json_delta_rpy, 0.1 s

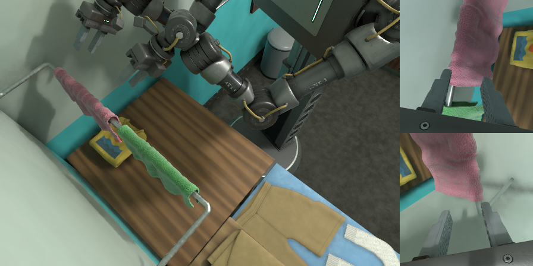R 705 -246 1302, 75 1 -66, 65 17 75, 40. L 658 -61 1303, 76 -20 -62, -65 -17 -74, 40. Base. Camera 733 437 1882, -23 -39 -89, -84 54 -2

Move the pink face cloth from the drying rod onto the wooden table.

{"right": {"position": {"x": 5.4, "y": 0.5, "z": 1.9}, "rotation": {"roll": -0.3, "pitch": 1.2, "yaw": 0.0}}, "left": {"position": {"x": 4.0, "y": 0.0, "z": 1.2}, "rotation": {"roll": -0.4, "pitch": 0.8, "yaw": 0.2}}}
